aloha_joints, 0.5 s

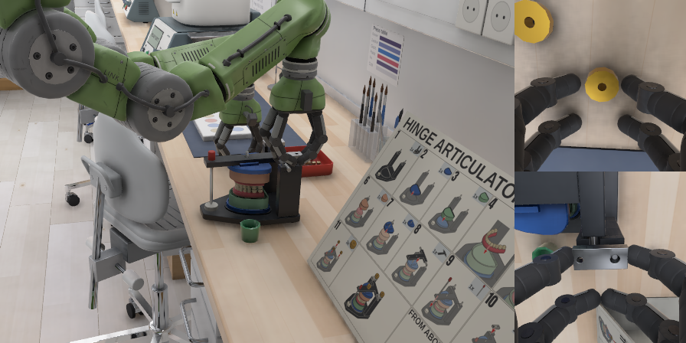R joints -24 8 39 69 114 155 139, 505 -13 993, 0 0 -100, 100 -2 0, 36, tips 19 -26 146, 18 27 147, -18 8 141, -18 -8 141. L joints 13 -4 36 66 138 121 127, 487 292 865, 0 0 -100, -100 -3 0, 31, tips 18 24 147, 18 -23 147, -18 -23 147, -18 23 147. Torso joints 817. Base. Camera 150 -924 1396, 27 87 -41, 96 -28 4
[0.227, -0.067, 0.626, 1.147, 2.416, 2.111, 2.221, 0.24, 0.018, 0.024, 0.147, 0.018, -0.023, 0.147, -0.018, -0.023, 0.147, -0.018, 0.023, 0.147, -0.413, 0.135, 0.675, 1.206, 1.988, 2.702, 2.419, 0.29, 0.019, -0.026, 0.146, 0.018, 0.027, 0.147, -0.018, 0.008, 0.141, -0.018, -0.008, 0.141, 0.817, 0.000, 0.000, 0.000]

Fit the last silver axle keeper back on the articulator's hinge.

[0.227, -0.067, 0.626, 1.148, 2.416, 2.111, 2.221, 0.25, 0.018, 0.024, 0.146, 0.018, -0.024, 0.147, -0.018, -0.024, 0.147, -0.018, 0.024, 0.147, -0.414, 0.153, 0.597, 1.242, 2.045, 2.636, 2.476, 0.17, 0.019, -0.012, 0.142, 0.018, 0.006, 0.140, -0.018, 0.007, 0.141, -0.018, -0.007, 0.141, 0.817, 0.000, 0.000, 0.000]
